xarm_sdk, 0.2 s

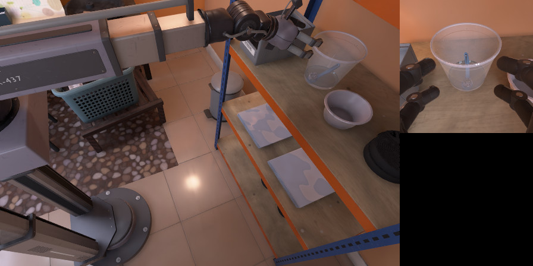R 919 -57 207, 92 -6 -39, -6 -100 0, 65, tips 19 -40 142, 18 41 142, -18 41 142, -18 -41 142. Camera 398 -491 601, 21 51 -83, 92 -38 0
arm.set_servo_cartesian([918.8, -56.9, 207.3, -180.0, -67.1, -3.6])
arm.set_gripper_position(438)
arm.move_thumb(18.5, -40.4, 141.7)
arm.move_index(18.4, 40.6, 141.6)
arm.move_middle(-18.4, 40.7, 142.1)
arm.move_ring(-18.4, -40.8, 142.0)

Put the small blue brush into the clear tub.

arm.set_servo_cartesian([914.5, -57.0, 206.9, -180.0, -67.0, -3.6])
arm.set_gripper_position(437)
arm.move_thumb(18.5, -39.5, 141.9)
arm.move_index(18.4, 40.2, 141.6)
arm.move_middle(-18.4, 40.5, 141.8)
arm.move_ring(-18.4, -40.5, 141.8)
